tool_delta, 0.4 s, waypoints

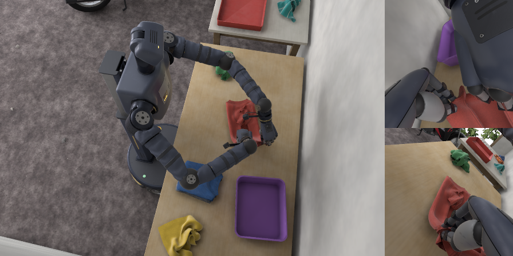R 213 1477 659, 0 100 3, -1 -3 100, 0, tips 14 39 124, 21 53 126, 2 49 126, -13 47 122, -28 49 109. L 339 1476 658, 1 100 -3, -31 3 95, 0, tips 14 -37 125, 21 -52 126, 3 -52 125, -13 -47 122, -27 -49 109. Base. Camera 2382, -2 89 45, 100 2 0

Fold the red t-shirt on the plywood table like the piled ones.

R503557468502501500500t506533483i498476489m503490494r500501500l500501500 L486551466498500509499t506461480i498522489m502511494r500500500l500500500 B500500500
